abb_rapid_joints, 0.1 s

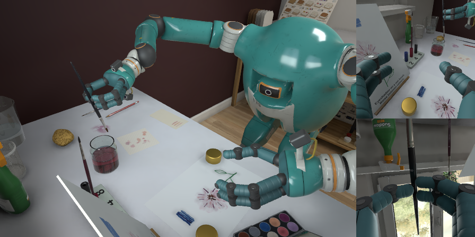R joints 113 73 -77 100 25 -36 -12, 760 -162 231, 92 29 -25, -30 95 2, 2, tips 0 -12 129, 12 8 130, -12 8 131. L joints 68 60 -6 88 -73 56 -131, 676 205 214, 52 -82 -24, -85 -53 -1, 75, tips 0 46 146, 12 -45 147, -12 -45 147. Torso joints 322. Base. Camera 966 380 536, -57 -62 -54, -74 67 1
T_ROB_R: MoveAbsJ [113.0,73.1,-76.9,99.9,24.9,-35.9,-12.0], vmax, fine, tool0;
T_ROB_R: g_MoveTo 2.3;
T_ROB_R: Set_thumb [0.0,-11.5,129.2];
T_ROB_R: Set_index [11.5,7.9,130.1];
T_ROB_R: Set_middle [-11.5,7.9,130.8];
T_ROB_L: MoveAbsJ [68.4,60.3,-5.8,87.5,-72.8,55.5,-130.9], vmax, fine, tool0;
T_ROB_L: g_MoveTo 74.7;
T_ROB_L: Set_thumb [0.0,46.4,145.7];
T_ROB_L: Set_index [11.5,-45.5,146.9];
T_ROB_L: Set_middle [-11.5,-45.3,146.8];
Set_torso [322.0];
Set_base [0.0,0.0,0.0];

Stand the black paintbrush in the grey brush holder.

T_ROB_R: MoveAbsJ [113.4,73.0,-76.9,99.7,25.4,-35.9,-12.3], vmax, fine, tool0;
T_ROB_R: g_MoveTo 0.0;
T_ROB_R: Set_thumb [0.0,-8.6,127.8];
T_ROB_R: Set_index [11.5,4.9,128.2];
T_ROB_R: Set_middle [-11.5,6.0,130.0];
T_ROB_L: g_MoveTo 75.2;
T_ROB_L: Set_thumb [0.0,47.0,145.6];
T_ROB_L: Set_index [11.5,-45.9,146.9];
T_ROB_L: Set_middle [-11.5,-45.6,146.8];
Set_base [0.0,-0.1,0.0];
